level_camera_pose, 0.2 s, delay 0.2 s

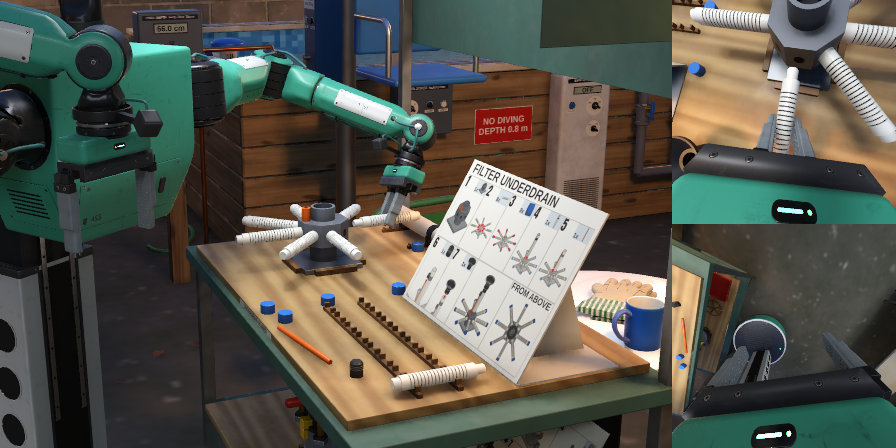R -276 343 1155, 0 100 0, -55 0 -83, 110. L 107 599 2082, -36 86 -35, -41 19 89, 22. Base. Camera 698, 0 28 96, 100 1 0
R431586539500600500445500417110 L527650771464586465459519589022 B500500500

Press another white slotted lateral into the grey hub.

L526651772462586466463520591000
